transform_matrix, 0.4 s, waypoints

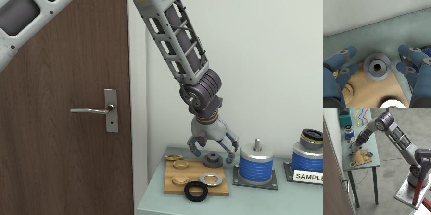R 893 8 45, 46 21 -86, 43 -90 1, 72, tips 18 -43 146, 18 45 146, -18 45 146, -18 -45 146. Base. Camera 252 -601 471, 56 76 -32, 80 -60 0
matrix: 0.776 0.431 0.460 0.893 0.374 -0.902 0.213 0.008 0.507 0.006 -0.862 0.045; gripper: 0.072; thumb: 0.018 -0.043 0.146; index: 0.018 0.045 0.146; middle: -0.018 0.045 0.146; ring: -0.018 -0.045 0.146
base: 0.000 0.000 0.000

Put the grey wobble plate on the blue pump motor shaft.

matrix: 0.777 0.430 0.461 0.893 0.374 -0.903 0.213 0.008 0.507 0.007 -0.862 0.034; gripper: 0.047; thumb: 0.018 -0.033 0.146; index: 0.018 0.029 0.146; middle: -0.018 0.031 0.146; ring: -0.018 -0.031 0.146
